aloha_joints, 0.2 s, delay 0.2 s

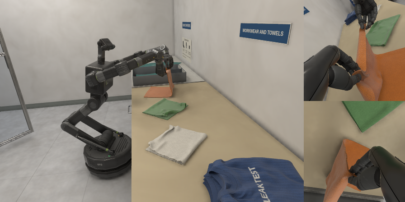R joints 121 21 -94 62 118 -82 146, 640 -31 1021, 22 85 -48, -11 -47 -87, 0, tips 13 36 125, 21 50 126, 3 49 127, -13 47 122, -28 49 110. L joints 116 39 -90 60 135 -67 -51, 648 176 1018, 11 -26 -96, -34 90 -28, 1, tips 17 -38 124, 22 -55 127, 4 -54 127, -13 -47 122, -27 -49 109. Torso joints 166. Base. Camera 802 -1726 1458, -16 91 -37, 99 15 -6
[2.026, 0.683, -1.578, 1.051, 2.359, -1.168, -0.895, 0.01, 0.017, -0.038, 0.124, 0.022, -0.055, 0.127, 0.004, -0.054, 0.127, -0.013, -0.047, 0.122, -0.027, -0.049, 0.109, 2.113, 0.375, -1.639, 1.080, 2.063, -1.425, 2.545, 0.00, 0.013, 0.036, 0.125, 0.021, 0.050, 0.126, 0.003, 0.049, 0.127, -0.013, 0.047, 0.122, -0.028, 0.049, 0.110, 0.166, 0.000, 0.000, 0.000]

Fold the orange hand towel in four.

[2.022, 0.738, -1.602, 1.189, 2.348, -1.280, -0.967, 0.00, 0.017, -0.059, 0.116, 0.020, -0.038, 0.120, 0.004, -0.045, 0.122, -0.013, -0.047, 0.122, -0.027, -0.049, 0.109, 2.096, 0.475, -1.642, 1.343, 2.034, -1.387, 2.606, 0.00, 0.017, 0.060, 0.117, 0.020, 0.040, 0.121, 0.005, 0.042, 0.123, -0.013, 0.047, 0.121, -0.028, 0.049, 0.110, 0.166, 0.000, 0.000, 0.000]
